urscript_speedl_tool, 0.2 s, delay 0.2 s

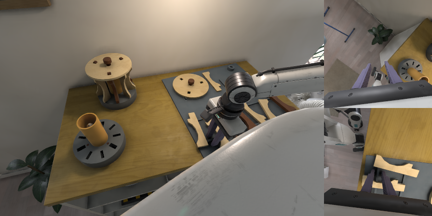R 191 507 272, 0 100 0, -31 0 95, 26. L -483 279 128, 0 100 0, 47 0 88, 50. Base. Head -32 50. Camera 528, 0 77 64, 100 0 0

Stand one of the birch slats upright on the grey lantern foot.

speedl(in_tool([0.002, -0.001, 0.000, 0.00, 0.00, 0.00]), a=5) # right
rq_move(254) # right
speedl(in_tool([0.000, 0.000, 0.000, 0.00, 0.00, 0.00]), a=5) # left
rq_move(154) # left
set_base([0.000, 0.000, 0.00])
set_head([0.00, 0.00])
